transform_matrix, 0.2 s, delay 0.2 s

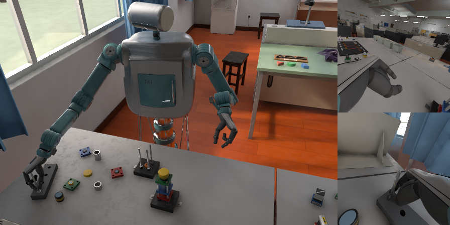R 645 -464 856, 41 23 -88, 57 -82 4, 0, tips 15 37 124, 16 56 125, 6 44 73. L 454 332 1019, 64 -45 -62, -58 -82 0, 11, tips 15 -28 124, 15 -66 125, 6 -44 74. Base. Camera 1362 271 1770, -82 -14 -55, -15 99 -4
right matrix: 0.716 0.566 0.409 0.645 0.517 -0.823 0.234 -0.464 0.469 0.044 -0.882 0.856; gripper: 0.000; thumb: 0.015 0.037 0.124; index: 0.016 0.056 0.125; middle: 0.006 0.044 0.073
left matrix: 0.503 -0.577 0.644 0.454 -0.355 -0.817 -0.455 0.332 0.788 0.001 -0.616 1.019; gripper: 0.011; thumb: 0.015 -0.028 0.124; index: 0.015 -0.066 0.125; middle: 0.006 -0.044 0.074
base: 0.000 0.000 0.000

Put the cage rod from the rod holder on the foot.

right matrix: 0.716 0.566 0.409 0.645 0.517 -0.823 0.234 -0.464 0.469 0.044 -0.882 0.862; thumb: 0.016 0.043 0.122; index: 0.017 0.050 0.123; middle: 0.006 0.044 0.069
left gripper: 0.012; middle: 0.007 -0.044 0.074
